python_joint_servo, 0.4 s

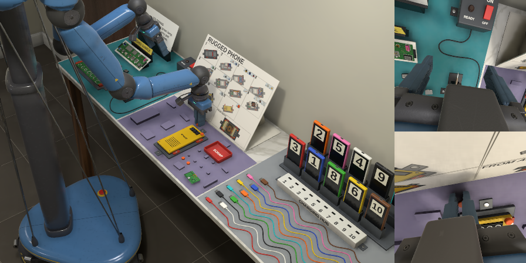R joints -19 19 67 0 -85 -7, 519 -63 813, 0 0 -100, 45 -90 0, 12. L joints 9 -14 130 0 -96 18, 402 269 967, 34 6 -94, 45 -89 11, 94. Torso joints 768. Base. Camera 189 -1775 2235, 14 75 -65, 98 -18 0
right.servo_j([-0.336, 0.326, 1.161, -0.004, -1.487, -0.125])
right.gripper.move(0.012)
left.servo_j([0.165, -0.244, 2.270, 0.000, -1.678, 0.321])
left.gripper.move(0.094)
torso.move(0.768)
base.move(0.000, 0.000, 0.000)

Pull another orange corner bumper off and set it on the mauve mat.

right.gripper.move(0.027)
